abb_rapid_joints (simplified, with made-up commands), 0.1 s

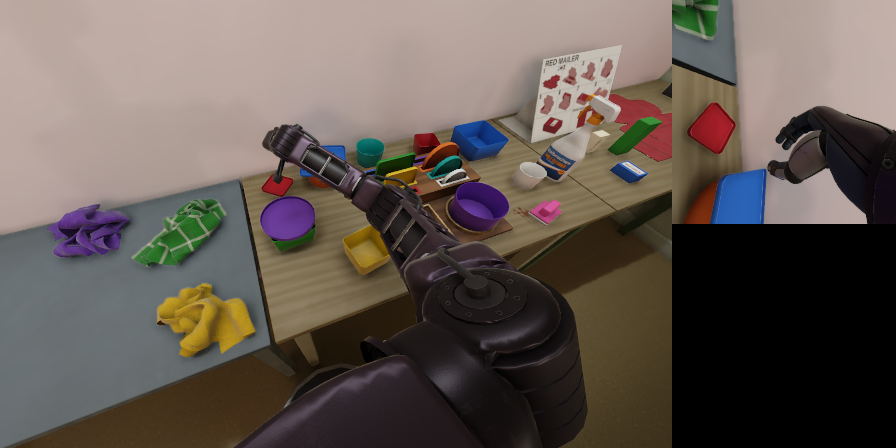R joints 49 32 -38 78 14 -59 -1, 679 -269 179, 34 -49 -80, 92 36 16, 24, tips 13 21 104, 19 57 105, 5 57 105, -8 33 56, -18 33 50. Torso joints 695. Base. Head -36 53. Camera 111 -46 628, 48 -35 -80, -59 -81 0
MoveAbsJ [49.0,32.3,-38.1,78.0,14.3,-58.9,-1.0], v10, fine, tool0;
g_MoveTo 23.5;
Set_thumb [12.6,21.0,103.9];
Set_index [19.5,57.4,105.1];
Set_middle [5.5,56.8,105.4];
Set_ring [-8.0,33.4,55.7];
Set_little [-17.6,32.7,50.1];
Set_torso [695.2];
Set_base [0.0,0.0,0.0];
Set_head [-35.9,53.2];

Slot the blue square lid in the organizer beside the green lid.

MoveAbsJ [52.1,34.0,-43.9,77.2,17.7,-62.3,-12.9], v300, fine, tool0;
g_MoveTo 23.4;
Set_thumb [12.6,21.1,104.0];
Set_index [19.5,57.6,105.1];
Set_middle [5.0,56.8,105.4];
Set_ring [-8.1,33.9,55.4];
Set_little [-17.7,33.1,49.4];
Set_base [-0.1,-0.1,0.0];
